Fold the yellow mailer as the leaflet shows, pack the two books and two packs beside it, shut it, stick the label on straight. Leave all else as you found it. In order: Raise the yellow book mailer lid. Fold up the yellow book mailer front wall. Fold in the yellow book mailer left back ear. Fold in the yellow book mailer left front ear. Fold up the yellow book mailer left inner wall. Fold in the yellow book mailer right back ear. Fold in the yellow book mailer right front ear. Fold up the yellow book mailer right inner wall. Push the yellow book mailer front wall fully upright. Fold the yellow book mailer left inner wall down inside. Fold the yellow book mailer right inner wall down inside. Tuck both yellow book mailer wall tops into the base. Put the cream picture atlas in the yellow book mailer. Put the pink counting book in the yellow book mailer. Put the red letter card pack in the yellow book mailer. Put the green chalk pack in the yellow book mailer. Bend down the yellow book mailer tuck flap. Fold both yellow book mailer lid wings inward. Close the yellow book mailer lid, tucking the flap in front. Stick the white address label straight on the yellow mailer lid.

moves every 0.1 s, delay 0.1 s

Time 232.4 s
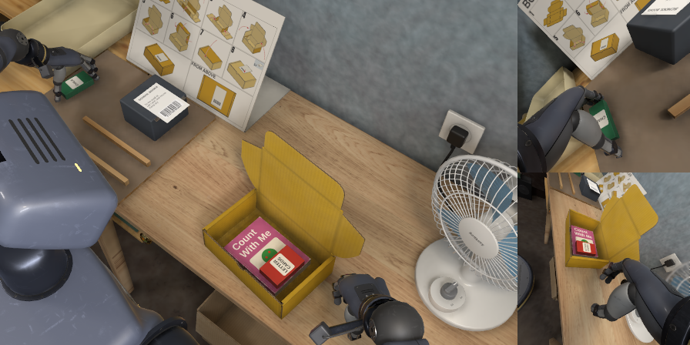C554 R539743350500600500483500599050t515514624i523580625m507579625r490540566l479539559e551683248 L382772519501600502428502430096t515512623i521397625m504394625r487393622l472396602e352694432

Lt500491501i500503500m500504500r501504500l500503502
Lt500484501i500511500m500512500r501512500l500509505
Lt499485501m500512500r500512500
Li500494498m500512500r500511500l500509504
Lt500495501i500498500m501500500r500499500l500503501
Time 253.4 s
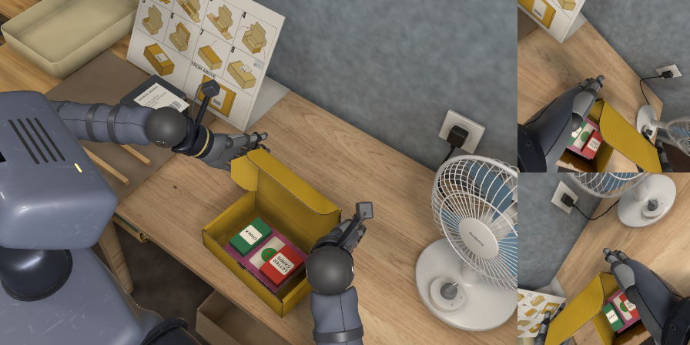C554 R527731395458535584575565510030t555604575i527644596m504653602r483645598l460623585e533738283 L504731419582535455487435425029t555396574i527357597m504347602r482355598l461378586e384714437

R486496509500506501500 L507496485500494501500l500501501
R488496509500508500500 L509495486500492500500
R492496507500506500500l501499501e495504516 L508496491500493500500l500503503
Rl501498502
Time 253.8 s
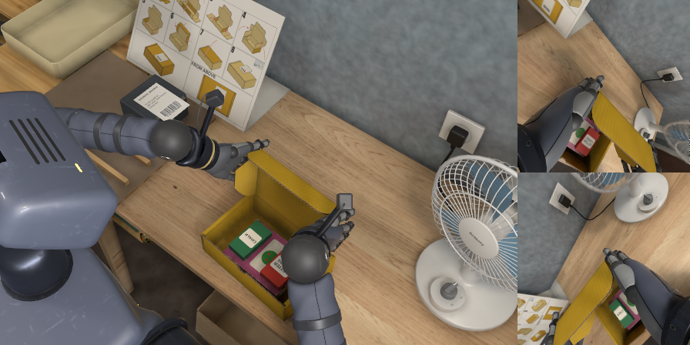C554 R522730399467536587576565502030t555604575i527644596m504653602r483645597l459623585e529742291 L507730415586536464496435424029t556396574i527357596m504347602r482355598l460376583e391717436

Rl501499502 L502499496l501504504
Rl501498503
Rt501500500l501498502 Lt500501502
Rl501497503 Ll501502503
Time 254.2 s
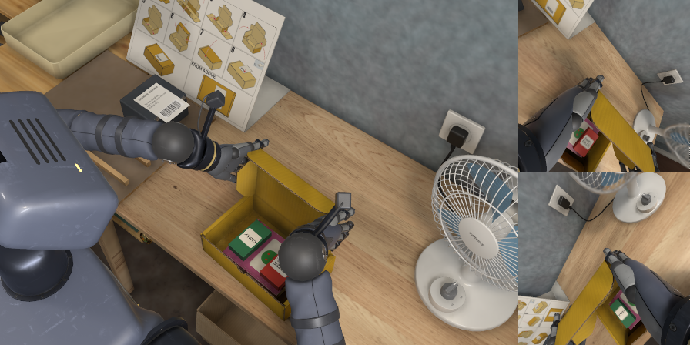C554 R522730399467536587575566501029t555604574i527644596m504653602r483645597l460624585e529742292 L507730415586537465497435424028t556395573i527357596m504347602r482355598l459377584e392718435

Rl501498502
R496501501502500498500l501498503 L501500495501501498500l502503504
R491502497505500495500t501499500r500499502 L497502490505501495500t500501502l502504505
R486503493509500492500l501498502 L493503484508501491500
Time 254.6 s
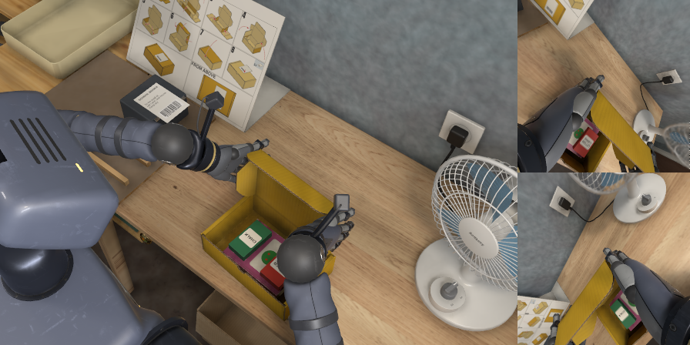C554 R522730399469535588577564502029t555604574i527644596m504653602r482645597l460624585e529742291 L507730414587536466496437423029t556396574i527357596m504347602r482355598l459376584e392718435

R484503491511499490500l501498502 L491503482509501489500l502505505e484521483
R484504490511499490500t500500501r499500500l501498502 L491504482510501489500t498501502e483527477
R485506491511500490500l501497503 L492506482510501489500e483529472
R485507492511500490500t501500500 L493507483510501489500l501504505e482529469
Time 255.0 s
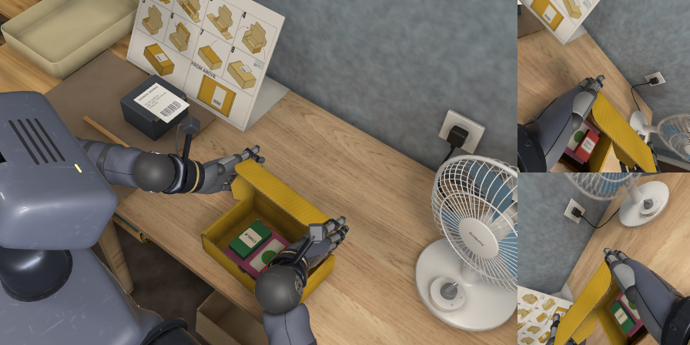C554 R517732394473525593585552511029t555604574i527644596m504653602r482646597l460623585e523744279 L502731409591528471487450414029t556396574i527357596m504347602r482355598l461378586e384725429

R486507492510499490500t502499500 L492507484510501489500l501505505e480527466
R486507491511499490500t502498501r500499501 L492507485510501489500t499500501l502504504e479525463
R487508491511499490500t502498502 L493508485510501489500l501502503e479524460
R487509492511499490500 L493510486510500489500t499500501l501502503e479522457
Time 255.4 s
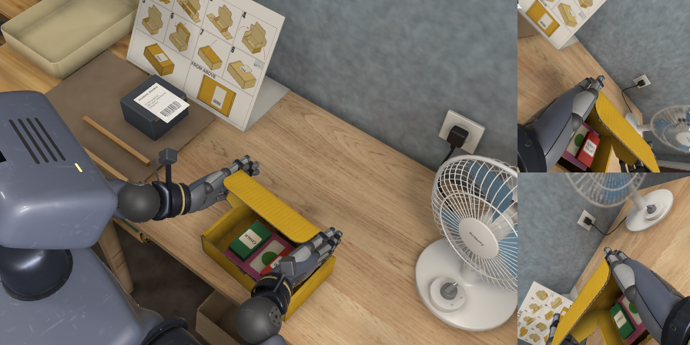C554 R513735389477515596592536517029t555605573i527644596m504653602r482647595l461622586e514746266 L498734404595518474481466408030t556397574i527357596m504347602r482355598l460380587e375736416

R488510493511499491500t500498503r500497503 L493511487510500489500l501501502e479520453
R488511492509497491500t501498503e462501480 L492512487510502490500l502502502e480516453
R489510491504493491500r501496504e479496481 L490512488508504494500l502501501e480508464
R490509490499489491500t501498503r501496504 L489512490506506499500e482499481
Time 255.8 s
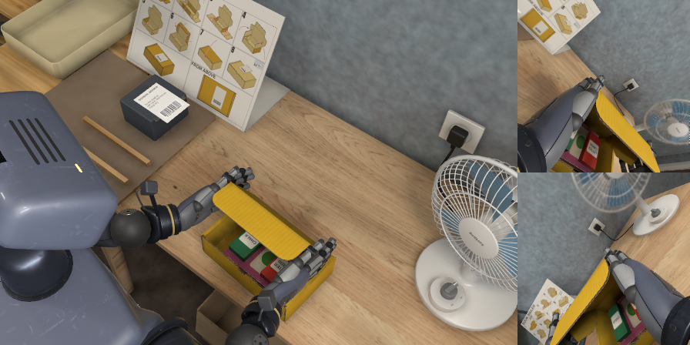C554 R509739385476505597595520523029t556604573i527644596m504653602r482646596l461622586e499746256 L494738400596509475476484404030t557397574i527357596m504347602r482355598l461378587e365744397

R493509490495487491500r501496504 L489512492505508503500e483491502
R496508491492486492500r501496504l500499502 L489512494505510506500l500501501
R497507491490486492500r500498503 L489510496505511509500l499501501
R497507491489487492500t501498502r500498503l499500500 L489510497506511511500r500500499
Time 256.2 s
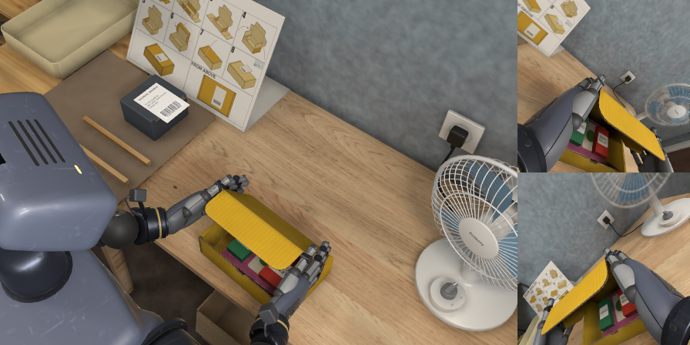C554 R506743380461517590592510538029t555604574i527644596m504653602r483643598l461621587e509739249 L488742397592518465466491406030t559397574i527357596m504347602r483355597l462378587e358740398

R497507490488488491500l499501498 L489510498507512512500r500500499l499499499
R498508490488488491500r500501499 L489510498508512512500t496499502r500501500l499499498
R498507491488489490500t501498502r499503497 L490509499509510513500r500500501
R499507492487490489500t503498502l500501499 L490509500509509513500t494499502
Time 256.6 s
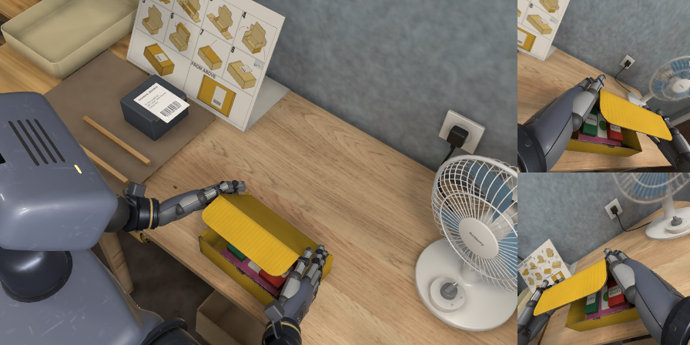C554 R506747375450537579586507551029t554604574i527644596m504653602r483643600l460622586e528726248 L483746396581537454453495412030t559397574i527357596m504347602r483355597l461378586e355728413

R499508492487491488500 L491510500510508513500
R499508493487491487500 L492510500510508514500t494499502
R499507493487491487500 L492510500510508514500r500500499
R501503495489493489500t504498502 L492508500510507512500e508485516
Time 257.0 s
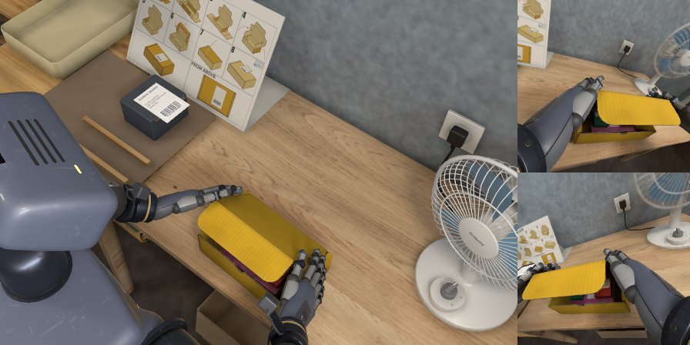C554 R506751371450558564580502560030t554604575i527644596m504653602r482645598l460623585e539716250 L479750396566559454444498417029t554396575i527357596m504347602r483355598l460378585e357718423

R507492502493496493500t503498501 L495505500r500500499
R513482510495499496500e516489516
R511477515493502495500t501500499e516498526 L500502500500500501500t499500501m500500501r500500501
R506479517489503493500t499501498 Lt499500500m500501501
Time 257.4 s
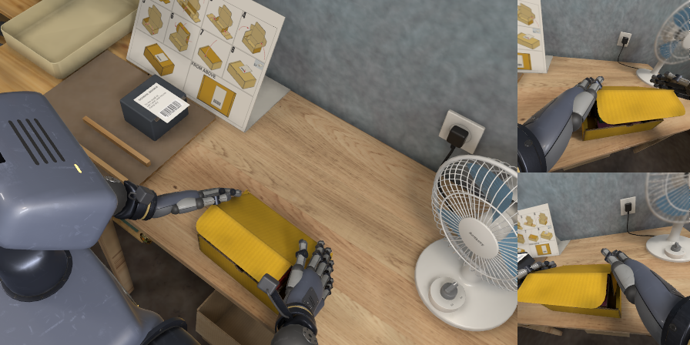C554 R510747372454569556578501562032t558602576i527644596m504653602r482645598l460623585e546711256 L477752396559567455440499420029t553396575i527357596m504347601r483355597l460378585e358715427

R501482517486504492500t498502498 Lt499500500m500500501
R498483516486504491500
R497484516486504491500
R497487513487504492500 L500500500t499499500r500500499
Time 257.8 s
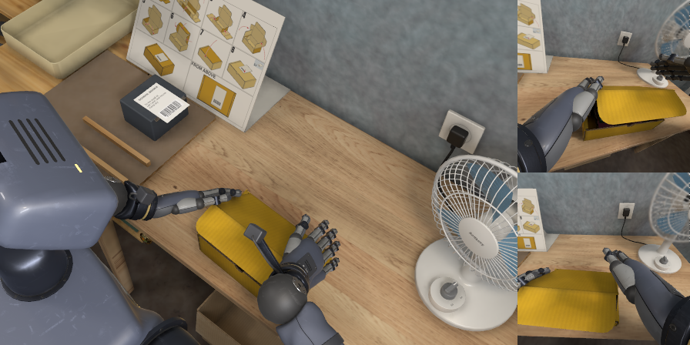C554 R511739379467584543582503557030t556604574i527644596m504653602r482645598l460623585e550718276 L477753397559567456441499420029t554396575i527357596m505346602r483355598l460378585e359715427

R499493507492503495500 Lm500504503
R500498502 Lt500500499
Lm499500499
Lm499499497
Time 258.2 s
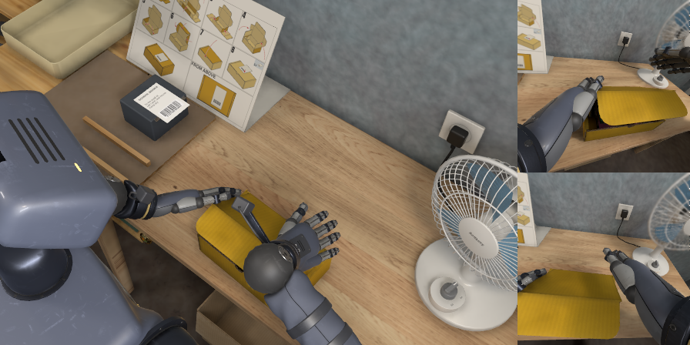C554 R510737382473589536584504554030t556604574i527644596m504653602r482645598l460623585e550721292 L477752397559567456441500419028t554396575i527357596m505348604r483355597l460378585e359715427

Lt501500500m499498496r500500501
Rt503498501i499498502 Lm499499496
Rt518482511i498494507m500495505r501498502 Lt501500500
Rt521454529i496480519m500479516r502491509l502497504 Lm499501499
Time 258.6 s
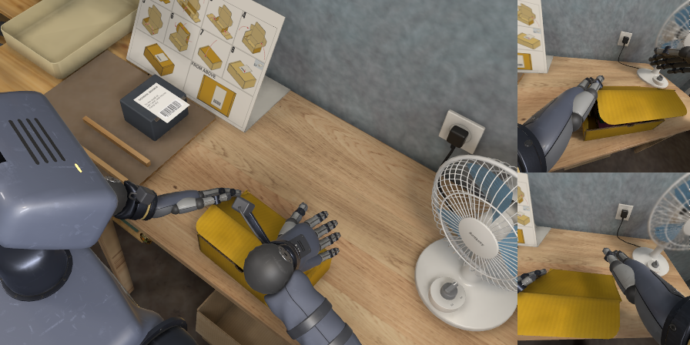C554 R510737382473589536584504554030t558602575i527642598m504653602r482645598l460623585e550721292 L477753397559567456441499420029t555396574i527357596m504347602r483355597l460378585e359715427

Rt500427543i495470523m500469518r504478517l506492510 Lm500500499r500500499
Rt457413539i496472518m500468515r504475517l509485514 Lm500500501
Rt445432520i498484508m500480507r503479511l509485513 Lr500500499
Rt459461504i500492504m500486504r501485506l506491507 Lm500500502
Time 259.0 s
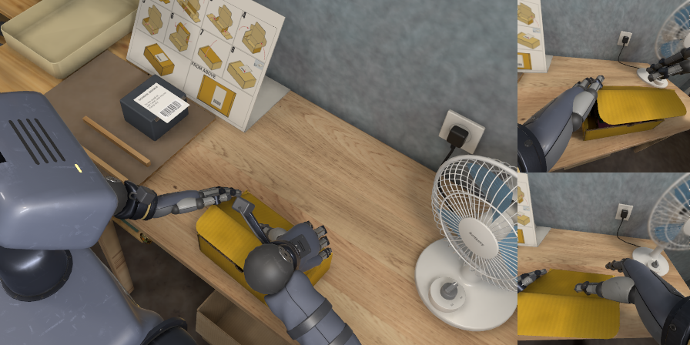C554 R510737382473589536584504554084t548516625i521611622m504618623r486620616l468611597e550721292 L477753397559567455440499420029t556396574i527357596m504346600r483355597l460378585e359715427

Rt480483497i500497501m500491501r501490504
Rt490492498m500495500l501499501
R498501501498497497500t494505500i500492501m500490500r500489501l501494504
R494505502494494493500i500491501m500488500r500487500l501491505 Lm500500499
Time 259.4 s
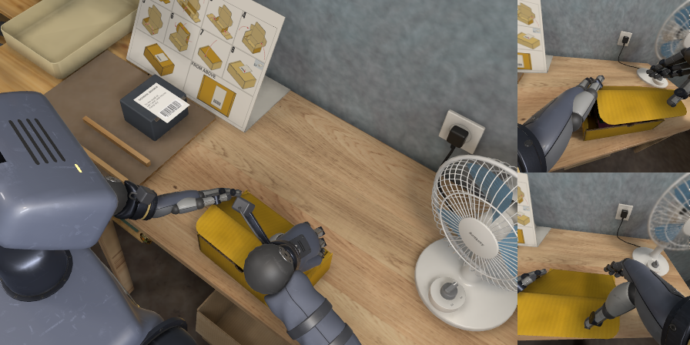C554 R510737381473590535584504554096t516489623i521605624m504606625r488607622l472604602e550721292 L477753397559567455441499420029t556396574i527357596m504346602r483355597l460378585e359715427

R491508504490491490500i500493501m500495500 Lm501501500
R490509504489490489500i500496500m500496500l500498501
R490510503490491489500l500499501 Lm500500501
R490511502492492489500m500497500
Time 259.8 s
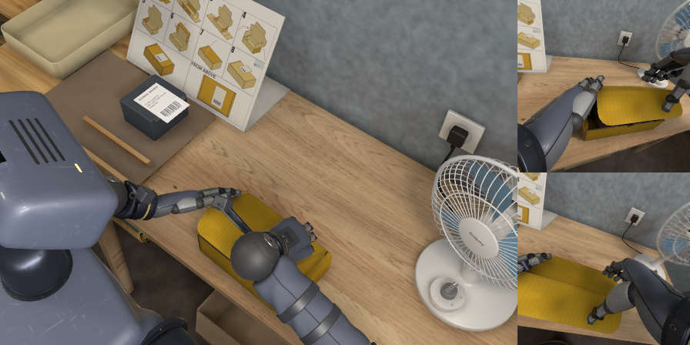C554 R507741382483597519576500565083t515497626i521595625m504596625r488595621l472596606e550721301 L477753397559567455441499420029t556396574i527357596m505347601r483355597l460378585e359715427

R491512500494493490500t500501499e497499518
R492512498495495493500t500501500i500498500r500494500l500495502e497500512
R495508498497498496500t500506502i500496501m500499500e497501506
R497504499t500505501m500498500
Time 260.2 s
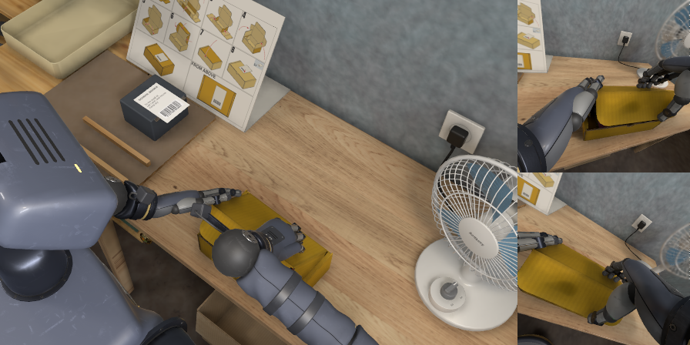C554 R504745382495599509570497571082t515497625i521593625m504595625r488592621l472593608e548721309 L477753397559567455441499420029t556396574i527357596m504346602r483355597l460378585e359715427

Rt500506500i500495500m500496500r500498500l500498501
hold
Rt500503500m500496500r500498500
R499502500501499500500t500504500i500496500m500495500r500497501l500498500 L497496504
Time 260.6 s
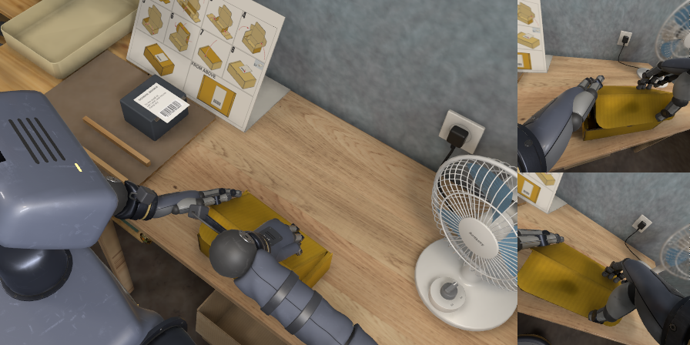C554 R503746382496600509570496571076t515501625i521590625m504594625r488591621l472590609e548721310 L477753397559567455440499420029t556396574i527357596m504346602r483355597l460378585e359715427

R500503500502499498500i500496500m500495500l500498500 L492488511
R501503501503500497500t500504500i500496500m500495500l500498500 L488483517
R501503502503500498500t500505500i500496500m500495500r500499500l500498500 L485481521
R502503502503500498500t500506500i500496500 L480481523
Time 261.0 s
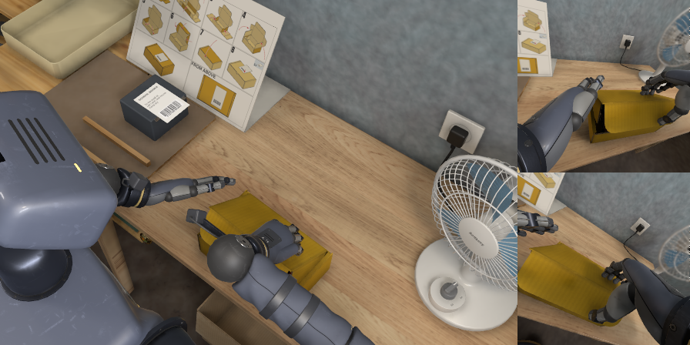C554 R504747382499599512569492572072t515502625i521587625m504591625r488589622l472587609e548721309 L473747402559567455441499420029t556396574i527357596m504346602r483355597l460378585e355708428

R502504502504500497500r500499500l500498500 L475481525
R502504502504500497500t500507500i500497500m500496500l500498500 L471482526
R502503502503500498500t500507500i500497500m500496500l500497500 L470482527
R502503502503501498500t500507500i500496500m500496500 L470483527
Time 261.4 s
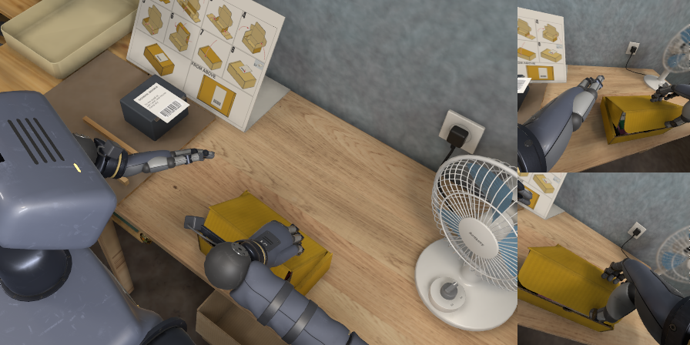C554 R504747383504598518568485571065t515505625i521584625m504587625r488588622l472584609e548722308 L462739413559567456440499420029t556396574i527357596m504346602r483355597l460378585e343690427

R501503501503501498500t500507500l500498500 L469483527
R501504500502500498500m500497500 L476486521
R500505499502500498500t501506500i500498500l500499500 L490493510
R500507499503500498500
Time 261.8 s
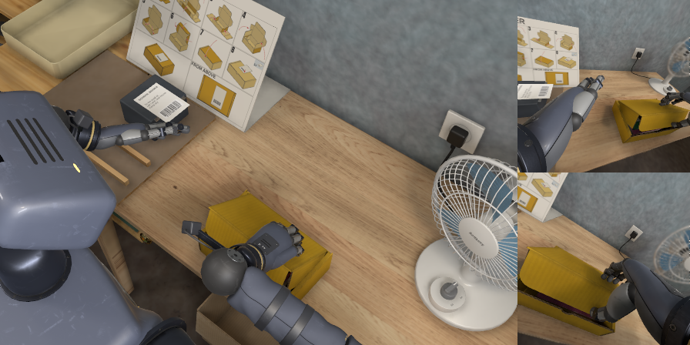C554 R505748383507597521568479570061t515508625i521582625m504585625r488588622l472581609e547723307 L450732423559567456441499420029t556396574i527357596m504346602r483355597l460378585e334672419

R500508499
R500508499502500499500
R499508499
R500509499502500499500
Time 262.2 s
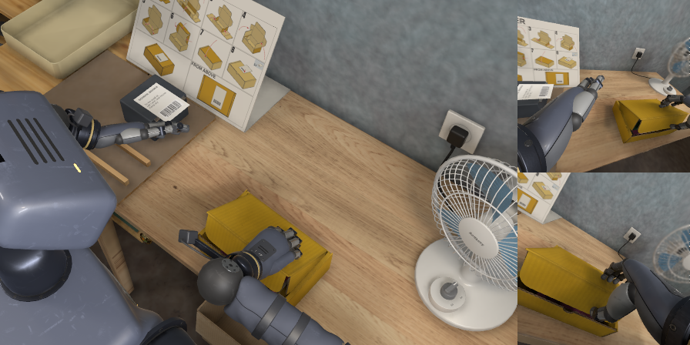C554 R504750383510596526567474569060t515508625i521581625m504585625r488588622l472581609e547724305 L450732423559567455440499420029t556396574i527357596m504346602r483355597l460378585e333671419

R500511499503500497500t500505500
R500511499504501497500
R500511500504501497500i500498500e499503497
R501511500502500498500
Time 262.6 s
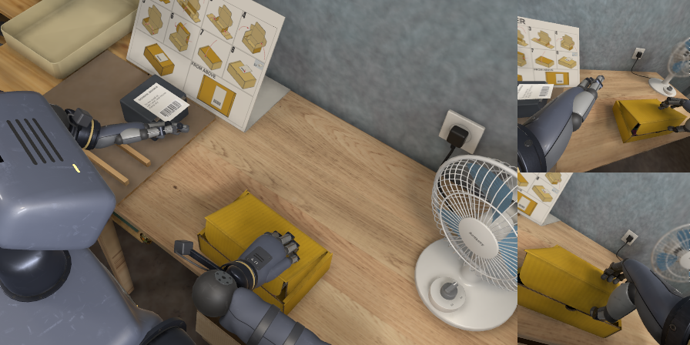C554 R504753382515594531566468568060t515508624i521581625m504585625r488588622l472581609e546726303 L450732423559567455440499420029t556396574i527357596m504346602r483355597l460378585e333671419

Rt501505500i500499500
hold
hold
Lt503502501i500501502
Lt519519511i499509510m501507506r500508508l500501502
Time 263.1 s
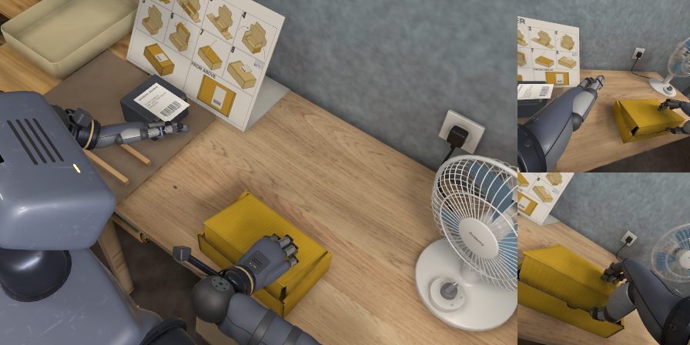C554 R504755382516593532565465567059t515508625i521580625m504585625r488588622l472581609e545726303 L450733423559567455440499420029t556396574i527357596m504346602r483355597l460378585e333671419

Lt521548530i498520519m501517514r502548524l502520515
Lt499575543i498527521m502532519r505590505l511562514
Lt455588538i498525516m501538515r507588464l517578484
Lt442568519i499518509m501527508r506549447l513554460
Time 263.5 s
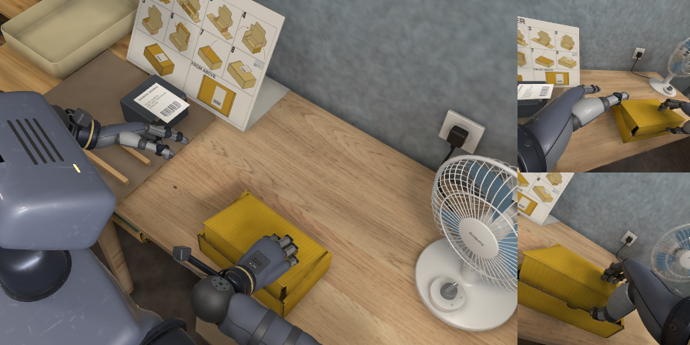C554 R504755382516593532565465567059t515508625i521580625m504585625r488588622l472581609e545726303 L450733423559567455440499420065t570457613i525381618m506373621r486432614l468425603e333671419

Lt461537503m500513502r502512465l510518466
Lt485517497l504502487
Lt492507498r500500497l502500494
Ll501500496
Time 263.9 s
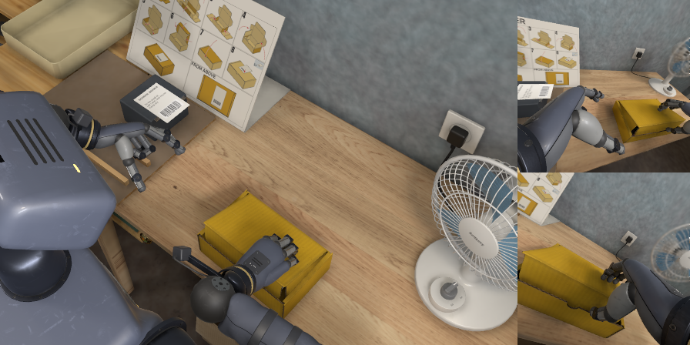C554 R504755382516593532565465567059t515508625i521580625m504585625r488588622l472581609e545726303 L450732423559567455440499420096t521511624i524394624m506393625r490460567l478462563e333671419

Ll500500498
R501502501499501502500t500503500m500499500 L500501502501499501500t499490501i500510501m500507500l500500499
R500501500495501505500t500501500 L501503508504493503500t499488501i500516501m500513500
R499501499492501507500t500499500i500501500m500501500r500501500l500501500 L502503515507487504500t500487501i500514501m500513501
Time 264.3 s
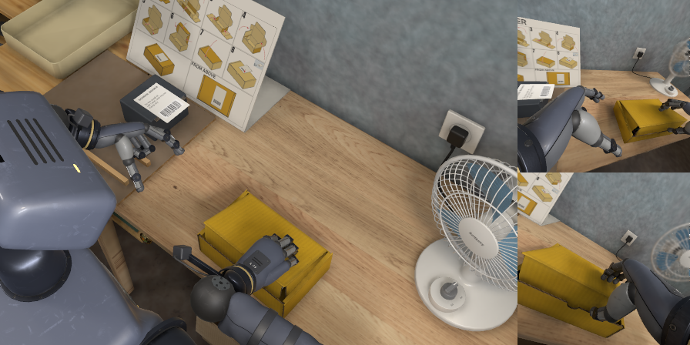C554 R504755382515594531566467567060t515508624i521580625m504585624r488588622l472581609e545726303 L450733424559569458442500418093t515507624i524401625m506398625r490460566l479461560e333671419

R498500498490501509500t500497500i500503500m500502500r500503500l500503500 L503502518508484504500i500513500m500513500
R497501497490500510500t500495500i500504500m500503500r500504500l500504500 L503503517508484504500i500513500m500512500
R497502496490500509500t500494500i500507500m500504500r500506500l500506500 L503503516509485504500i500512500m500512500
R497503496490500509500t500494500i500513500m500506501r500506500l500511498 L503503516509485504500t500496499i500512500m500512500
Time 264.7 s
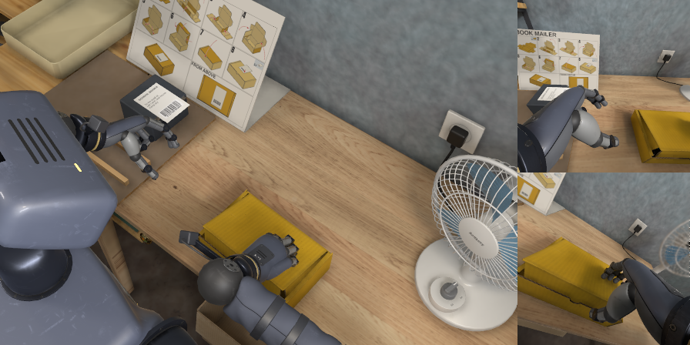C554 R502755381503598518569485570069t515504625i521585625m504591624r488591622l472585609e546726305 L451735432562576480462507408064t515496625i524420625m506415625r490460566l479461560e335675421

R497504496491500508500i500510500m500504501r500503500l500509497 L503504517509484504500t500491499i500511500m500512500
R497505497492500508500i500504500m500502501e502498502 L503504517509484505500t500490500i500505500m500511500
R498506498493501507500 L503504516508484505500t500489500i500504500m500505500e521524515
R499506498494501505500l501499501 L504504516508485505500t500488500m500504500
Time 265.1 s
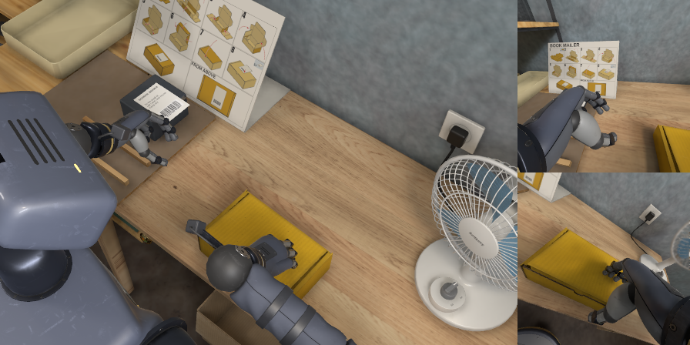C554 R500756379492600505570502571083t515499624i521595625m504599625r488595622l472595607e546725306 L452736441559581506484518403042t515487625i524431625m506430625r490460566l479461560e341685426

R499506499496500504500m500496501 L504504517509485505500t500488500
R500506500498500503500m499495501l500499500 L504505517509484505500t500495499i500504499m500505499
R500505499m500494501l500501499 L504505517509484504500i500501500m500501500
R500503499m500494501 L504505517508485504500t500495499i500502500m500502499
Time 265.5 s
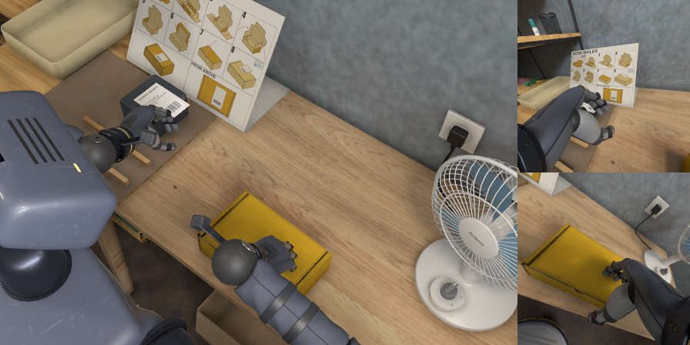C554 R500757379489599501570507571083t515499625i521595625m504599625r488595622l473594607e546725306 L454738449549582529505530405026t515476624i524434625m506434625r490460566l479461560e353696432

R500494499498499501500m500493501l500500501 L504506517508485505500t501485497i499506499m500505498r500500497l500500498
R502487499498496501500 L504506517509484505500t500501500i500498500m500498500r500500499l500500499e533521507
R507486501499491500500m500498500 L504507517509484505500t499504501r500500501l500500501
R511490501500486500500m500501500l500501500 L505508517508484505500
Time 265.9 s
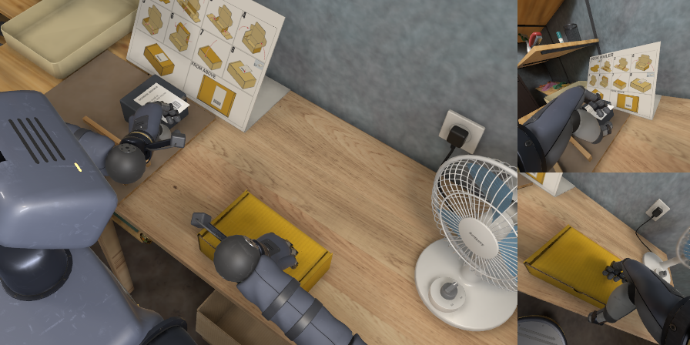C554 R501754379488599499567509574079t515499625i521595625m504593626r488595622l472594607e547724307 L455740457535580549525543413020t516470623i523435625m506435624r490460565l478461559e366707435

R513495501500483499500 L505510517508485505500
R514498500500483499500 L505511517509485504500
R514498501500483499500m500501500 L505511517509485504500e529522494
R513498501499483499500 L505513518509485504500e525537480
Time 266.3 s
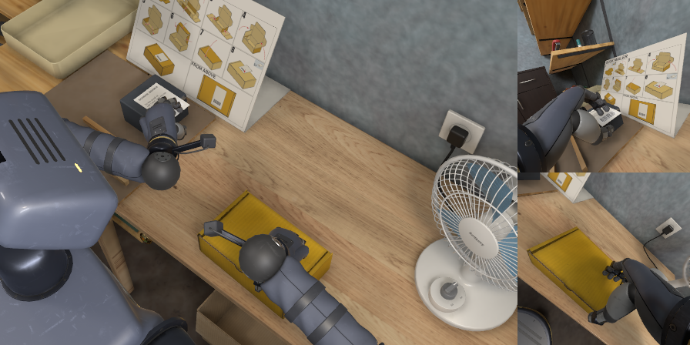C554 R507752379491599496547508588080t515499625i521595625m504594626r488595622l472595607e552717300 L456744466516574565540556427026t515474624i524432625m506433625r490460566l478461560e380715435

R512498501499483499500 L504515518508484504500e525542473
R513498501500483499500 L503516518508484505500e527534475
R513499500500483499500 L504515518509485505500e530525479
R513499500500483499500 L504514515508487504500e528517483
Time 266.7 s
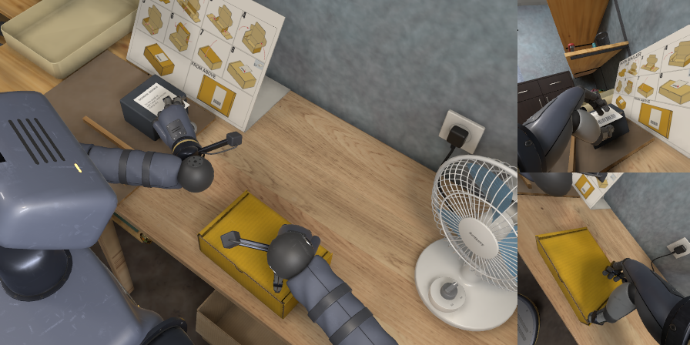C554 R513751379494600493522508597080t515499625i521595625m504594626r488595622l472595607e557710294 L457751474494566575551567446026t515474624i524432625m506433625r490460566l478461560e391730426

R513499500499483499500 L502508508504493502500e516508491
R512498501500483499500 L500502502501498500500
R512499500500484499500
R512499500499484499500 L500500500
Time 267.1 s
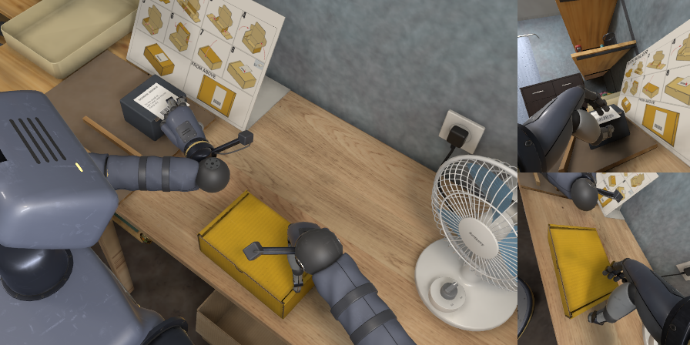C554 R518751379498600491496509600080t515499625i521595625m504594626r488595622l472595607e559704289 L457753478485561577554571455026t515474624i524432625m506433625r490460566l478461560e399735421

R513498500499483499500
R513498501500483499500
R513498501500483499500
R511498500500485499500
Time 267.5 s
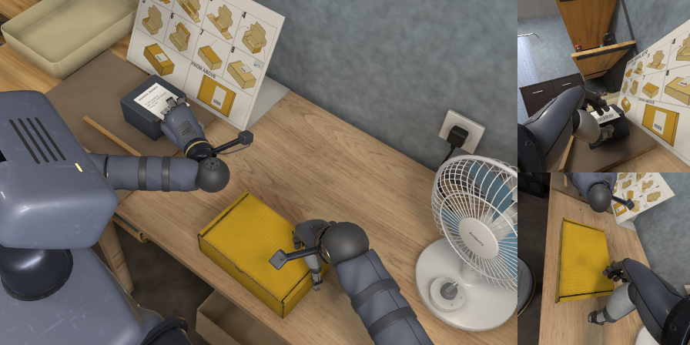C554 R524750380502599490471510595080t515499625i521595625m504594626r488595622l472595607e560700287 L458753478485561577554571454026t515474624i524432625m506433625r490460566l478461560e399735421

R506499500500492499500
hold
hold
R499500500500500500500 L493505505500499500500e496504496
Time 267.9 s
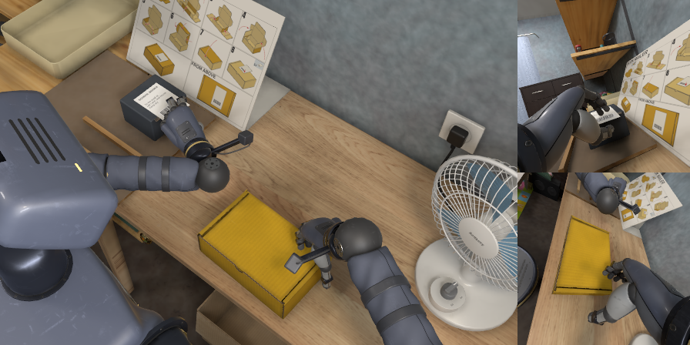C554 R526750380504599490461510592080t515499625i521595625m504594626r488595622l472595607e561699288 L458753478485561578554571454026t515474624i524432625m506433625r490460566l478461560e399735421

L487509510e492508492
L486508511500499500500e491509491
R500500500e501497500 L487505510e492507492
L488502509e492505494
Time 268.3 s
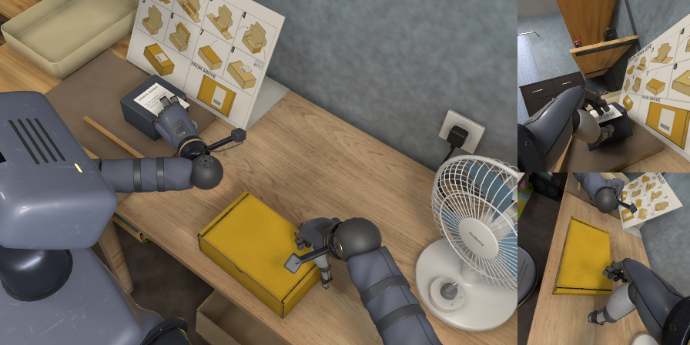C554 R526750380504599490461510592080t515499625i521595625m504594626r488595622l472595607e561699288 L453756482484562577555570455026t515474624i524432625m506433625r490460566l478461560e396737419

L490500508e493503496
L493495505e495502497
L496490503e497501498
L498488501e498502498
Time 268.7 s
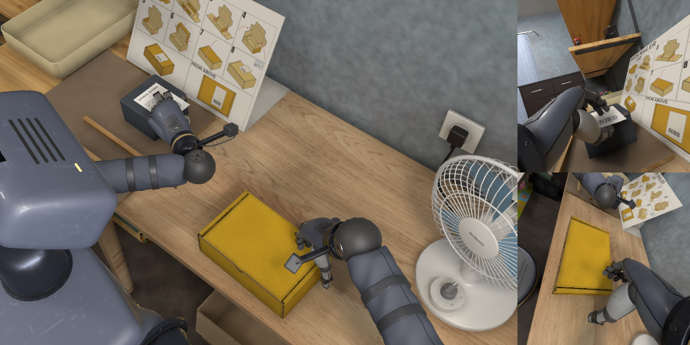C554 R526750380504599490461510592080t515499625i521595625m504594626r488595622l472595607e561698288 L449755484484562577555570455026t515474624i524432625m506433625r490460566l478461560e393739417

L499488501e499502499
L499492500e500501499
hold
L500500500
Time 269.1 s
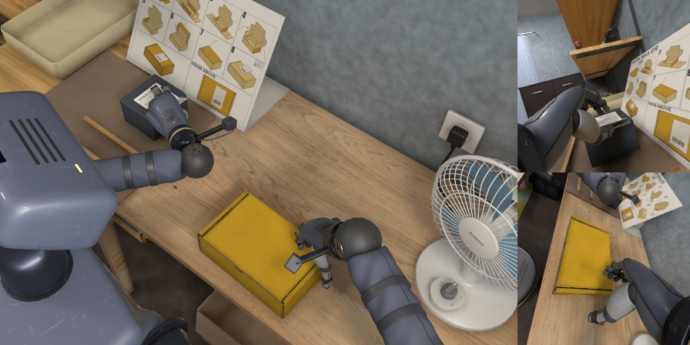C554 R526750380504599490461510592080t515499625i521595625m504594626r488595622l472595607e561698288 L448751485484562577555570455026t515474624i524432625m506433625r490460566l478461560e392739416

hold
Lt500496500i500504500m500503500
Li500505500m500504500
L501501499t500496500i500505500m500504500e503504495
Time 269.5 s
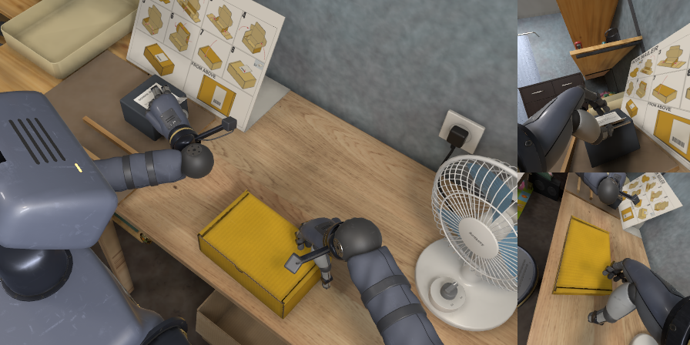C554 R526750380504599490461510592080t515499625i521595625m504594626r488595622l472595607e561698288 L449751485484561577555571455023t515472624i524435625m506434625r490460566l478461560e392739416

Lt500496500i500505500m500504500e504506492
L501501499i500505500m500504500
Lt500497500i500505500m500504500e503505494
L501500499t500496500i500505500m500504500
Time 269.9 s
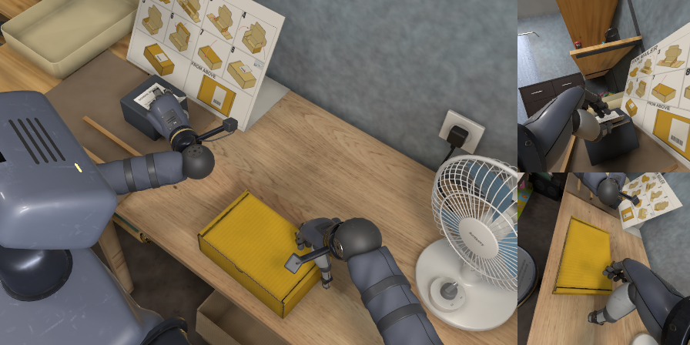C554 R526750380504599490461510592080t515499625i521595625m504594626r488595622l472595607e561698288 L449752484484561577555571455012t515468624i524441625m506439625r490460566l478461560e393741414

L501501498i500505500m500504500e503505493
L501501499t500496500i500506500m500504500e504505492
Lt500496500i500505500m500504500e504505493
L501500499t500496500m500504500
